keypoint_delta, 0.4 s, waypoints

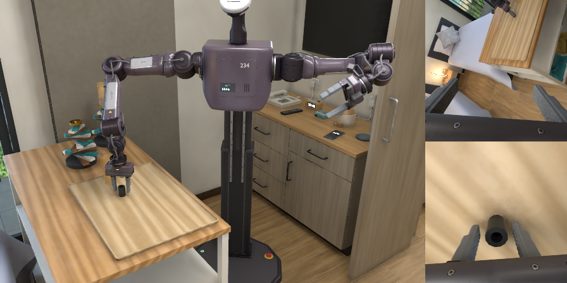R -393 912 1537, 0 100 0, -99 0 13, 48. L 395 478 1362, -86 50 -10, 39 77 51, 110. Base. Camera 951, 0 41 91, 100 0 0

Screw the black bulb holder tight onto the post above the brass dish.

R500503501490501500510501497 L500500500 B500500500
